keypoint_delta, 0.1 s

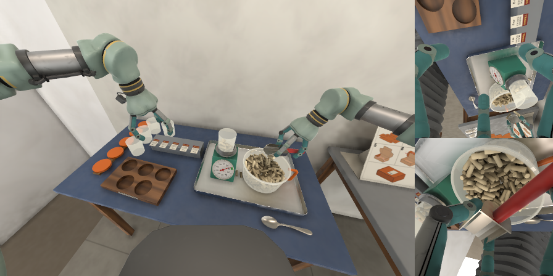R 307 404 419, -42 90 8, 22 19 -96, 88, tips 0 -11 147, 67 41 145, -54 41 145. L -184 300 403, 15 98 10, -13 -9 99, 96, tips 0 56 147, 48 -28 147, -49 -28 147. Base. Head 0 40. Camera 1368, 0 65 76, 100 0 0

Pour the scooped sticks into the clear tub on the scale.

R500498502498501483497497513t500522486i499490502m505479502 L500500499499499505501500497t500500500i500500500m500500500 B500500500 E500500
